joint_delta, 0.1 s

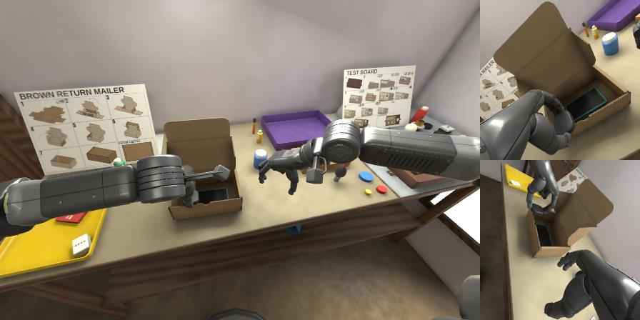R joints 110 70 -110 124 84 -46 11, 422 -214 116, 0 0 -100, 71 70 0, 74, tips 15 2 124, 24 91 126, 6 91 125, -10 40 66, -22 39 59. L joints 87 28 -85 121 48 -95 88, 439 39 112, -1 0 -100, -100 2 1, 41, tips 15 -19 124, 23 -76 125, 6 -76 125, -10 -43 56, -22 -42 51. Torso joints 249. Base. Camera 115 -22 540, 70 -18 -69, -23 -97 2

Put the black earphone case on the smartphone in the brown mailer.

R500500500500499500501501t500500500i500499500m500499500r500500500l500500500 L499473501429493543451485t501486498i499507499m500506498r500500500l500500500 B500500500
